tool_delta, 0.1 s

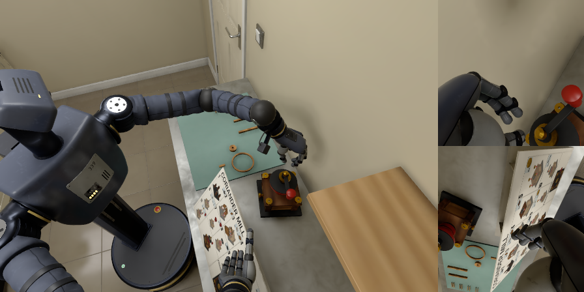R 26 645 146, 17 24 96, -10 97 -23, 96, tips 15 -12 123, 21 106 124, 4 106 125, -13 107 122, -28 104 102. L 185 708 426, 0 100 -1, -97 0 24, 14, tips 15 -33 124, 24 -62 126, 6 -61 125, -10 -40 64, -21 -39 59. Base. Camera 1019, -6 82 57, 100 7 0

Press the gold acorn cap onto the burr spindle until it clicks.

R500500500t500500500r500500500 L500500477500500500502t500501500i499500499m500499500r499500501l500499501 B500500500
